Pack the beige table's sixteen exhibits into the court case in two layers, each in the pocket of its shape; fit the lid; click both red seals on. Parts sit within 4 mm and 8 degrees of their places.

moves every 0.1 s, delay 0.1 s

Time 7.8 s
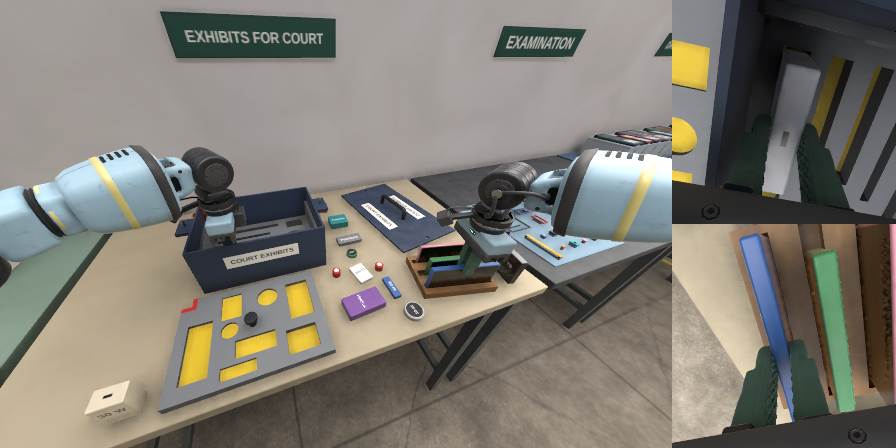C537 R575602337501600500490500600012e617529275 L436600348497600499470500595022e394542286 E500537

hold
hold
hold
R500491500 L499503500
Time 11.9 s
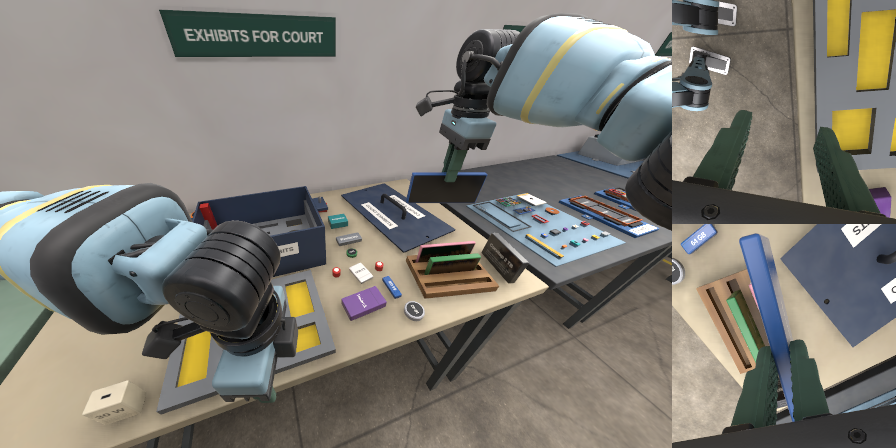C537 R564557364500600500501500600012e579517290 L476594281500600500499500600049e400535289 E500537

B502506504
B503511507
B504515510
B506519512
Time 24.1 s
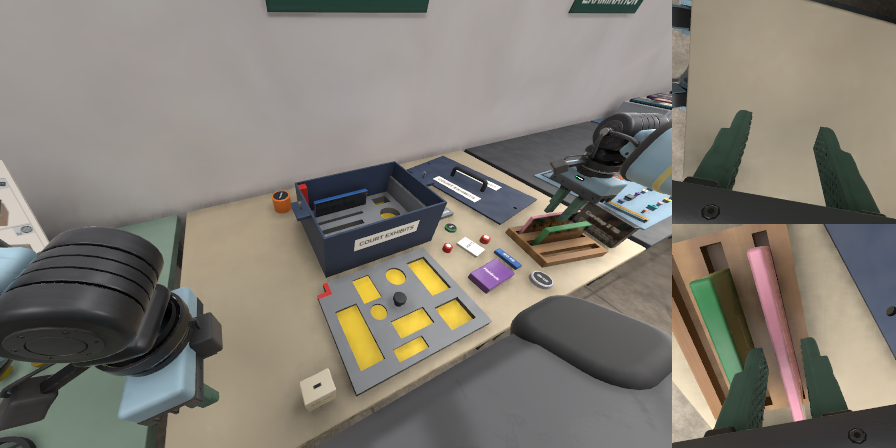C543 R646599360500600499481501598027e634543284 L456592270500600500461500592049e383533245 E477543

hold
hold
R500500500499501500474
hold
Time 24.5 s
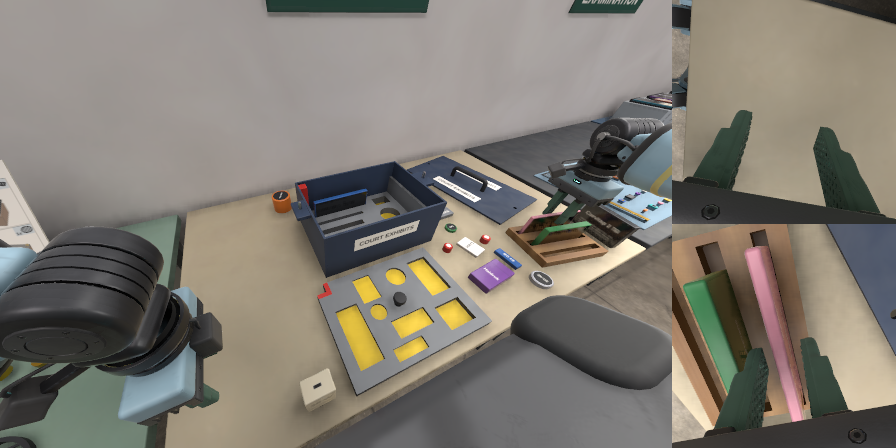C543 R646601360500600499481501598027e634543284 L456592270500600500461500592049e383533245 E477543

R499500500500500500500
hold
hold
hold
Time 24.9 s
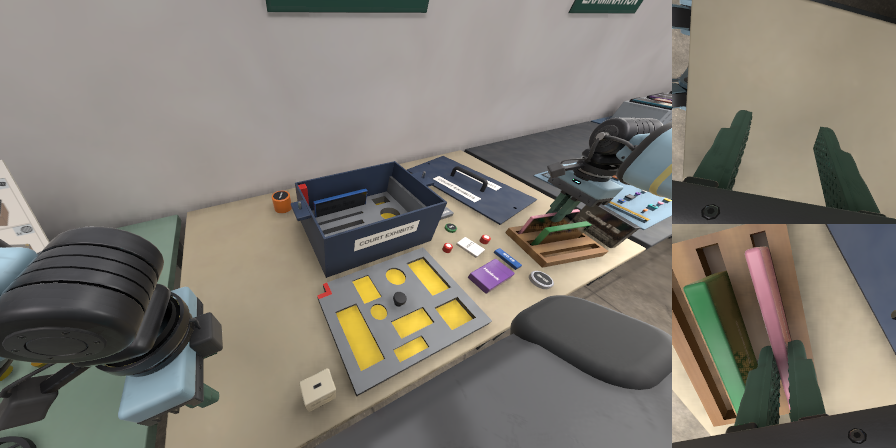C543 R645601360500600499482501598008e634543285 L456592270500600500461500592049e383533245 E477543

R500490500
R499481500
R492474500
R483471501500499500500
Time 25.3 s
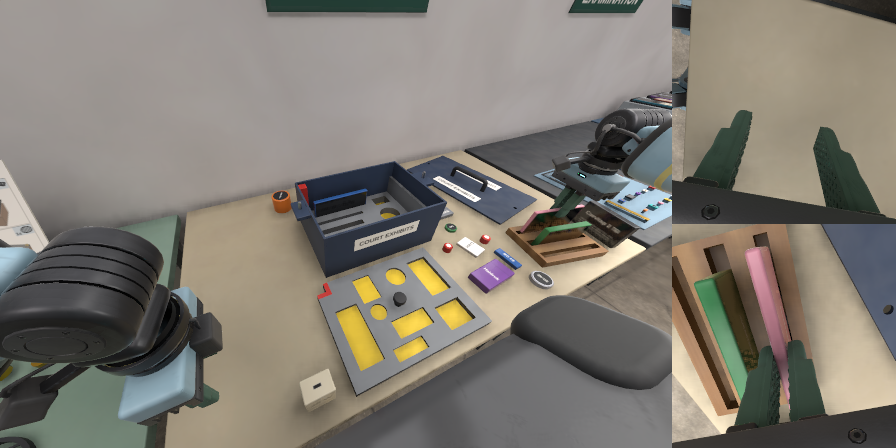C543 R645596359500600499482501598008e634543284 L456592270500600500461500592049e383533245 E477543

R468471503
R454473504500498500500
R446474504500497500500
R442473505500498500500
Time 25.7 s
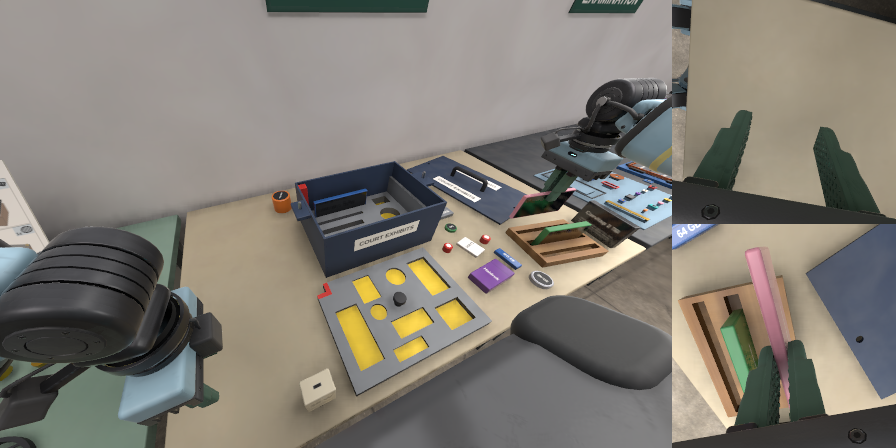C543 R629583361501600499479501598008e633541285 L456592270500600500461500592049e383533245 E477543

R440472505500498500500e486484517
R440472504500497500500e485482516
R441472503e482480518
R441474502500498500500
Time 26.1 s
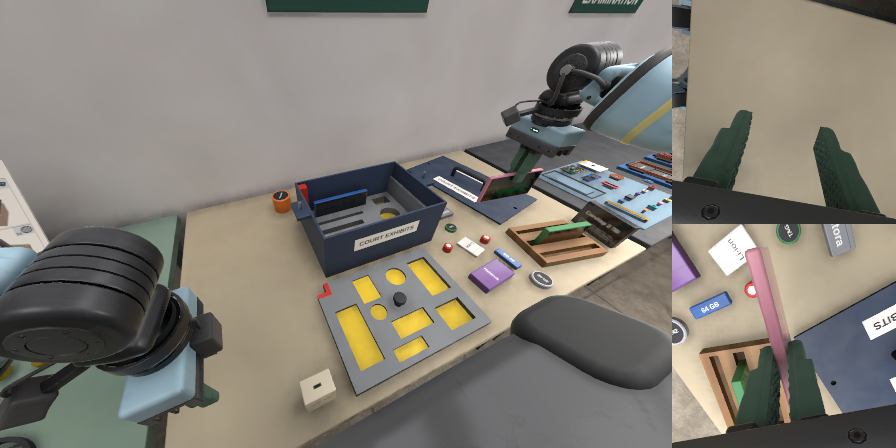C543 R603571363501600500476501597008e628534292 L456592270500600500461500592049e383533245 E477543

R439477503500497501500
R438483503500497501500
R437491503500498500500
R436497503500497500500e467486522
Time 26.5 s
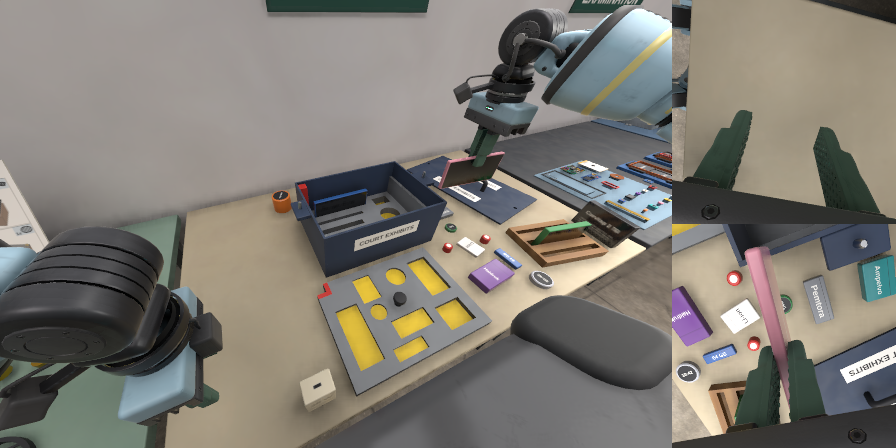C543 R576563365501600500472501596008e617527301 L456592270500600500461500592049e383533245 E477543

R435500503e464487521
R434500503500497500500e459488521
R435502503500497500500e455491521
R435505503500497501500e454495519
